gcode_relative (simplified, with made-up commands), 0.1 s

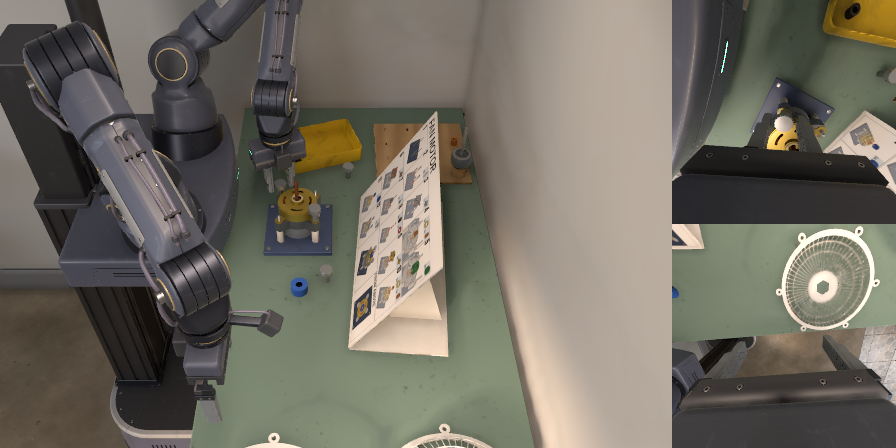R 231 -542 256, 0 0 -100, 0 -100 0, 110. L 276 19 113, 0 0 -100, 92 39 0, 35. Base. Camera 402 -1026 1086, 0 69 -73, 100 0 0

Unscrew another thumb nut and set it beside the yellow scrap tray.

T2 G91 G1 X0.4 Y0.0 Z0.2 A0.0 B0.0 C0.0 S0.3
